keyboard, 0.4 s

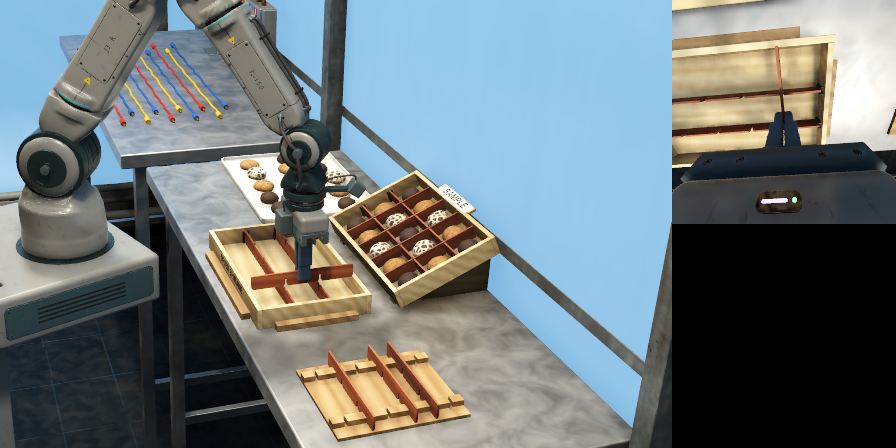R -22 789 1556, 1 100 0, 35 -1 -94, 2. Base. Camera 1706, 2 41 91, 100 -4 0

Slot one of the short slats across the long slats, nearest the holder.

> f3 x2
